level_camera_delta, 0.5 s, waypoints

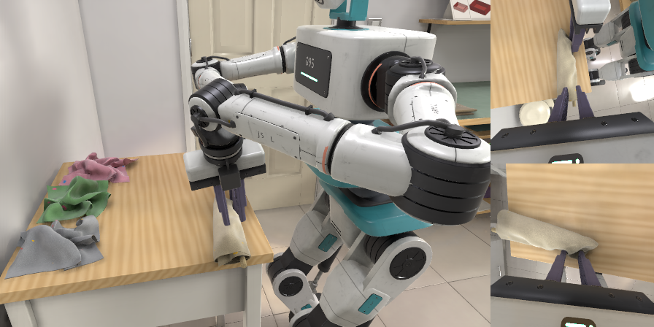R -20 452 757, 2 99 -11, -22 11 97, 30. L -21 380 593, 8 94 33, 96 -16 21, 20. Base. Camera 1270, 0 41 91, 100 0 0

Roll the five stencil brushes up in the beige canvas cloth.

R498504508498500499491 L517515452502499512490 B500500500
